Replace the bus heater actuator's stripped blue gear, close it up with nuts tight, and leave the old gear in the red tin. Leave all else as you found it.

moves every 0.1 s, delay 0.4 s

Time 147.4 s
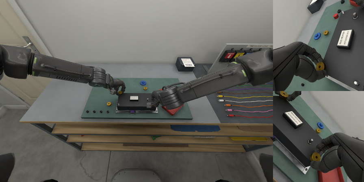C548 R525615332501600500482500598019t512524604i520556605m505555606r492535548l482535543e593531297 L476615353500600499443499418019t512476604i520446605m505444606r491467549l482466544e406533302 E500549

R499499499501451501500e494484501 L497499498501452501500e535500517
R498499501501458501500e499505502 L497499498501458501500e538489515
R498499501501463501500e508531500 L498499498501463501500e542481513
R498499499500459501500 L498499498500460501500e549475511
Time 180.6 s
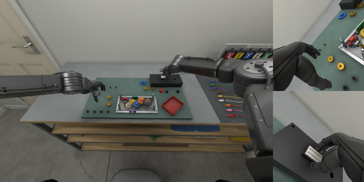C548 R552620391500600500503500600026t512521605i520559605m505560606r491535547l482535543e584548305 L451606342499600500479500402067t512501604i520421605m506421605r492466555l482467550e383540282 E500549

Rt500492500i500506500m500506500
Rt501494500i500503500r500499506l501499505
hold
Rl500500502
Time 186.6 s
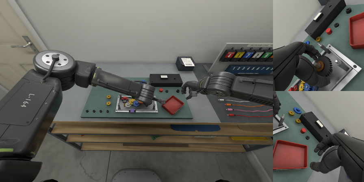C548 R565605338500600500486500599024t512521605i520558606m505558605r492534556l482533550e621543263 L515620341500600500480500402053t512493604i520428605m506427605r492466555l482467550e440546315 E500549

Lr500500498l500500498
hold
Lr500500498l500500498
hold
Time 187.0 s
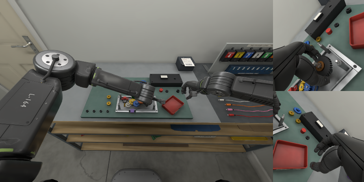C548 R565605338500600500486500599024t512521605i520558606m505558605r492534556l482533550e621543263 L515620341500600500480500402051t512492604i520429605m506428605r492466552l483467547e440546315 E500549

L499497499
L499494499r500499498l500499499
L499491499
L499490499
L499487499
L499483499
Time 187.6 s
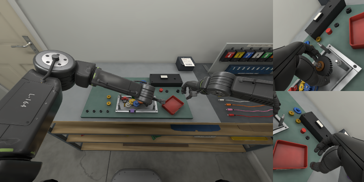C548 R565605338500600500486500599024t512521605i520558606m505558605r492534556l482533550e621543263 L515620341500600500480500402051t512492604i520429605m506428605r492466549l482467544e440546315 E500549

L499477499r499499499l500499499
L499472499
L499471499e498483498
L499475498e498482497
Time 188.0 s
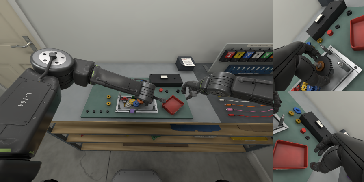C548 R565605338500600500486500599024t512521605i520558606m505558605r492534556l482533550e621543263 L515617341500600500480500402051t512492604i520429605m506428605r492465548l482466544e439545315 E500549

L499482498e499488498
L499490499
L499495499
hold
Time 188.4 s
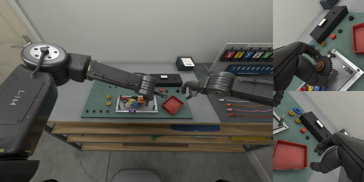C548 R565605338500600500486500599024t512521605i520558606m505558605r492534556l482533550e621543264 L515609341500600500480500402051t512492604i520429605m506428605r491464547l482465543e438540314 E500549

hold
L488499499
L476499498
L460499498
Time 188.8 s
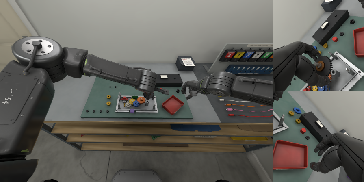C548 R565605338500600500486500599024t512521605i520558606m505558605r492534556l482533550e621543264 L515604341500600500480500402051t512492604i520429605m506428605r491464547l482465543e438537314 E500549

L450499497e455496489
L443499497e448496484
L442499497e449497481
L442500497e447498477
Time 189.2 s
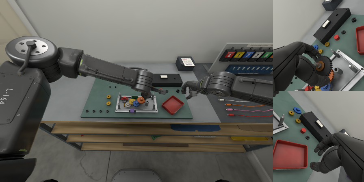C548 R565605338500600500486500599024t512521605i520558606m505558605r492534556l482533550e621543263 L511604341500600500480500402051t512492604i520429605m506428605r491464547l482465543e434537313 E500549

R498499499 L442500497e450499474
R489500500 L441500497
R477500501 L441499497
R460501502 L441499497
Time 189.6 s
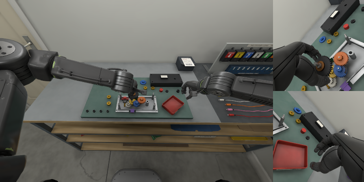C548 R565605338500600500486500599024t512521605i520558606m505558605r492534556l482533550e622543263 L493604340501600500480500402051t512492604i520429605m506428605r491464547l482465543e418536309 E500549

R446502503 L441499497e456504460
R435503504e463491555 L442500497e459504458
R430504504e455492557 L442500497e463506457
R428503504e449494556 L443502497e467508457
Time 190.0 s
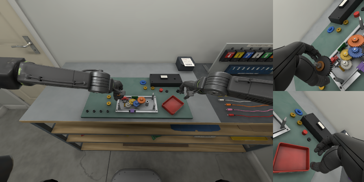C548 R559606339500600500486500599024t512521605i520558606m505558605r492534556l482533550e619542269 L471604340501600500480500402051t512492604i520429605m506428605r491464547l482465543e396536296 E500549

R428503503e445497552 L446505497e472511459
R430503504500499501500e444500546 L456512497e479516467
R435504503e445502539 L467520498e487519478
R445504503 L480531499e494518492
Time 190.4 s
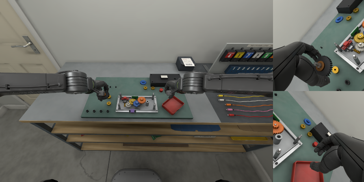C548 R540607341501600500486500599024t512521605i520558606m505558605r492534556l482533550e610540283 L454604340501600500480500402051t512492604i520429605m506428605r491464547l482465543e386538285 E500549

R457504502 L489538499e499516501
R472507501 L496536499
R484511499 L500529498
L501516498
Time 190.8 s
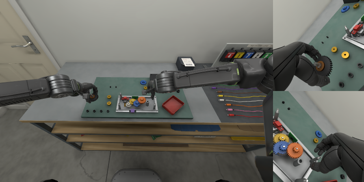C548 R517608343500600500485500599024t512521605i520558606m505558605r492534556l482533550e593539300 L440609340501600500480500402051t512492604i520429605m506428605r491464547l482465543e377543273 E500549

R498504499500500500500
R500501499 L501501499
R501500499 L501500499
hold
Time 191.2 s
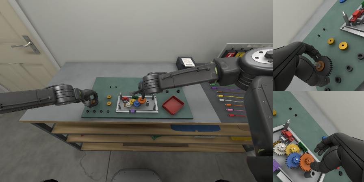C548 R507611344500600500485500599024t512521605i520558606m505558605r492534556l482533550e582541306 L438621340500600500480500402051t512492604i520429605m506428605r491464547l482465543e377547274 E500549

hold
hold
hold
R503499499 L503498499
hold
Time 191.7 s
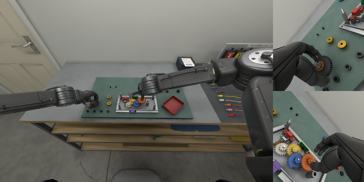C548 R507612344500600500485501599024t512521605i520558606m505558605r492534556l482533550e581542306 L438622340500600500480500402051t512492604i520429605m506428605r491464547l482465543e377548274 E500549

hold
hold
R501500499
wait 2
R501507499
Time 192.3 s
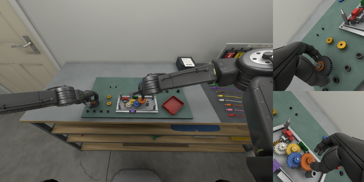C548 R507612344500600500485500599024t512521605i520558606m505558605r492534556l482533550e581542306 L438622340500600500480500402051t512492604i520429605m506428605r491464547l482465543e378548275 E500549

R501514499
R501517499
R501516499
R501514498
R501512498
hold
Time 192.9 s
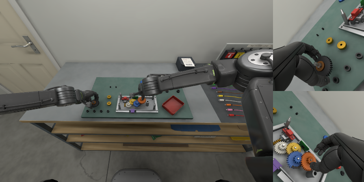C548 R507614344500600500485500599024t512521605i520558606m505558605r492534556l482533550e581543306 L438622340500600500480500402051t512492604i520429605m506428605r491464547l482465543e378548275 E500549

hold
hold
Rt500503500i500496500m500497500
Rt500505500i500493500m500495500
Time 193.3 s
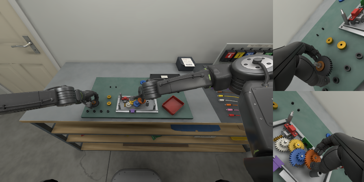C548 R507620344500600499485501599024t512521605i520558606m505558605r492534556l482533550e581547307 L438622340500600500480500402051t512492604i520429605m506428605r491464547l482465543e378548275 E500549

Rm500495500
Rt500505500i500493500m500499500
R501501499t500505500i500498499
Rt501504499i500496499m500497499r500500499
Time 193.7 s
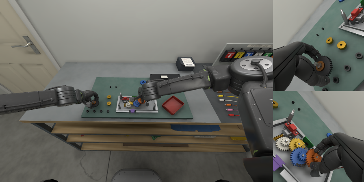C548 R507620344500600500485500599022t512522605i520557606m505557605r492534556l482533550e581547307 L438622340500600500480500402051t512492604i520429605m506428605r491464547l482465543e378548275 E500549

Rt501505498m500495498r500500498l501500498
Rt501506498i499495499m500494498r500500497
hold
Rr500500498l500500498
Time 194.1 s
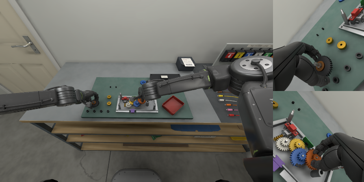C548 R507620344500600500485500599015t512526605i520552606m506555606r492534556l482533550e581547307 L438622340500600500480500402051t512492604i520429605m506428605r491464547l482465543e378548275 E500549

hold
hold
Rm499496499r500501498l500501499
R502498499
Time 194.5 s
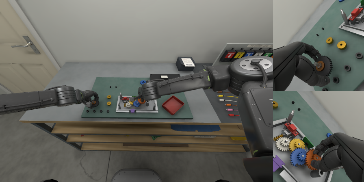C548 R507620344500600500485500599014t513526604i520551606m506554605r492534553l482533548e581547307 L438622340500600500480500402051t512492604i520429605m506428605r491464547l482465543e378548275 E500549

R502494499
R502490499
R501487499
R501484499t499505499i500497499e500488499
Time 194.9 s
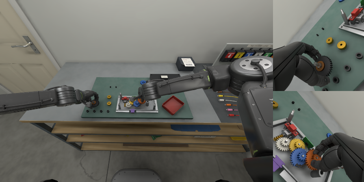C548 R507620344500600500485500599014t513526604i520551606m505554605r492534551l482533546e581547307 L438622340500600500480500402051t512492604i520429605m506428605r491464547l482465543e378548275 E500549

R500480499t500502500i500498500
R498475505500499500500t500501500i500499500m500499500
R497476509t500501501i500497500m501497501r500499505l500499504
R498484508t500502501i501496500
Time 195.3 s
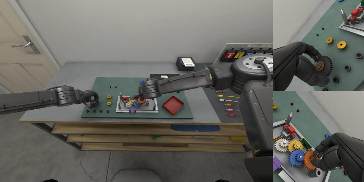C548 R508617344500600500485500599006t513530603i519548605m505550604r492534550l482534546e581546306 L438622340500600500480500402051t512492604i520429605m506428605r491464547l482465543e378548275 E500549

R499493504500499500500m500496501
Rt500504500i500496500m500495500
Ri500498500
R501499499t500505498i499498499m500498498r500500499
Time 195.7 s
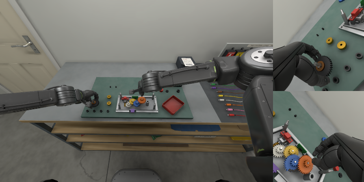C548 R507609346500600499485501599003t513531604i519546605m505548605r492534553l482533548e581541306 L438622340500600500480500402051t512492604i520429605m506428605r491464547l482465543e378548274 E500549

Rt500506498i499497499m500498499r500500498l501500498
R501500497t500504498i499498499m500499499
R502500495t500501500i500501500m500501500r500501500l501500500
R503501494t500493500i501507500m500506500r500500501
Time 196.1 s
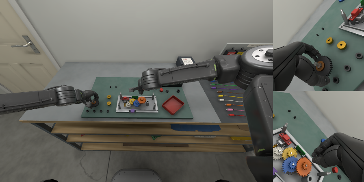C548 R506608347500600499484501599000t513535604i520542605m505544605r492533555l482533550e581540306 L438622340500600500480500402051t512492604i520429605m506428605r491464547l482465543e378548274 E500549

R503501494500501500500t500496501i500505500m500503501r500500502
R503502494t500493501i500507500m500506501l500500501
R502503495t500498500i500502500m500502500
R502504496t500493500i500506500m500507500
R502504496t500498500i500502500m500502500
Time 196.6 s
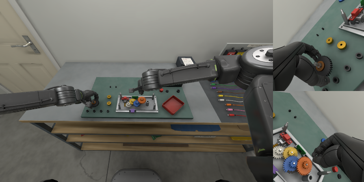C548 R507608345500600500484500599001t513533604i520546605m506547605r492534554l483533549e581540306 L438622340500600500480500402051t512492604i520429605m506428605r491464547l482465543e378548274 E500549

R502505497501501501500t500494500i500505500m500505500
R501505497t500494500i500506500m500506500
R501504498
hold
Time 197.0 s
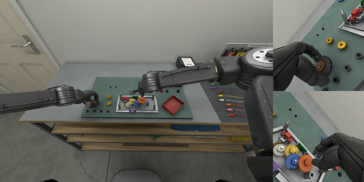C548 R507610344500600500485501599012t512527604i520551605m506552605r492534556l482533550e582541306 L438622340500600500480500402051t512492604i520429605m506428605r491464547l482465543e378548274 E500549

hold
R501500499
hold
hold
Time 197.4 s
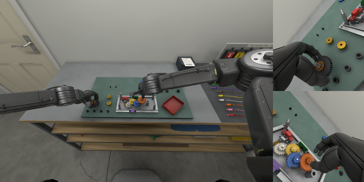C548 R507611344500600500486500599023t512522604i520557605m506557605r492534556l482533550e582542306 L438622340500600500480500402051t512492604i520429605m506428605r491464547l482465543e378548274 E500549

R501507499
R501513499
R501517499
R501516499
R501514499
R501512499500500500500
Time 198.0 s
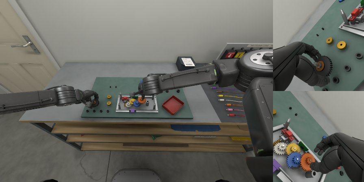C548 R507613344500600500486500599025t512521604i520558605m506559605r492534556l482533550e582543306 L438622340500600500480500402051t512492604i520429605m506428605r491464547l482465543e378548274 E500549

R501508498e495501502
Re497500501
hold
Rt500503500i500498500m500497500
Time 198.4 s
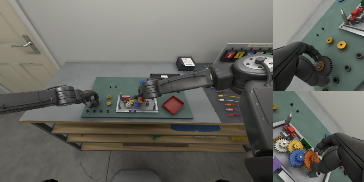C548 R508617344500600500486500599025t512521604i520558605m506559605r492534556l482533550e581546306 L438622340500600500480500402051t512492604i520429605m506428605r491464547l482465543e378548274 E500549

Rt500505500i500496500m500495500
Ri500496500
Rt500505500i500495500m499500500
Rt500504500i500495500m500501500
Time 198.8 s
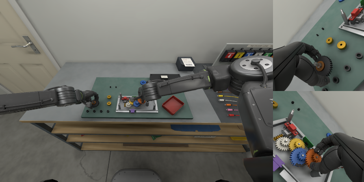C548 R507620344500600500486500599025t512521604i520558605m506558605r492534556l482533550e581547307 L438622340500600500480500402051t512492604i520429605m506428605r491464547l482465543e378548275 E500549

Rt500499500i500495500
Rt500501500i499499500m500499500
Rt501506498i499498499m500497499r500500499l500500499
Rr500500498l500500498
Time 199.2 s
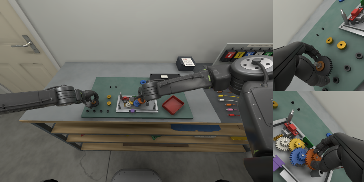C548 R508619344500600500486500599017t512525605i520554605m506555605r492534556l482533550e581547307 L438622340500600500480500402051t512492604i520429605m506428605r491464547l482465543e378548274 E500549

Ri500497499r500500497
Rl500500498
Rm500497499r500500498l500500498
hold
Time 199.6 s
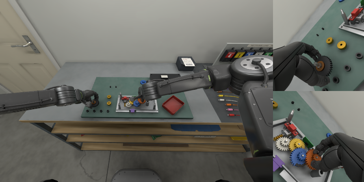C548 R507619344500600500486500599016t512525605i520552606m505555605r492534555l482533550e581547307 L438622340500600500480500402051t512492604i520429605m506428605r491464547l482465543e378548274 E500549

hold
R501496499t500505499i499497499r500501499l500501499
R501492499
R501488499
R500485499
R500481500
